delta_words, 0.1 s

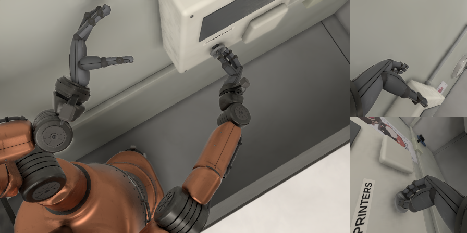R 143 934 323, -50 0 87, 67 64 38, 19, tips 12 23 105, 18 54 106, 3 54 106, -11 54 103. L -106 566 229, 90 -8 42, 43 20 -88, 81, tips 13 10 103, 18 -89 104, 3 -89 105, -11 -90 102. Camera 2292, 0 99 14, 100 0 0

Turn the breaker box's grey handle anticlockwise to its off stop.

R right 0 tipaway 0 close 9t501504500i500494500m500494500r500494500 L away 1
